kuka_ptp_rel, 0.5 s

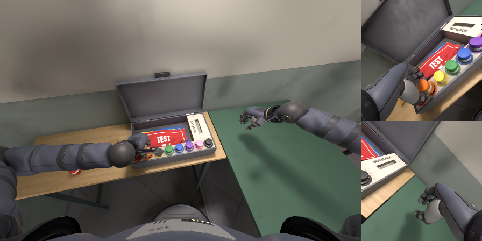R joints 55 73 -72 110 61 -43 23, 511 -318 148, 0 0 -100, 93 36 0, 20, tips 15 29 124, 21 65 125, 4 64 125, -13 65 121, -28 66 109. L joints 53 53 -89 137 17 -86 89, 390 156 119, 0 0 -100, -100 -2 0, 27, tips 14 -23 124, 24 -67 126, 6 -65 125, -10 -43 56, -22 -42 51. Torso joints 811. Base. Head 0 52. Camera 125 0 676, 62 0 -79, 0 -100 0

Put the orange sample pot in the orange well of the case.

R: GRIP(20.6)
L: PTP_REL {A1 -1.18, A2 -0.15, A3 -0.56, A4 -1.27, A5 -1.59, A6 1.21, A7 0.18}
L: GRIP(11.8)
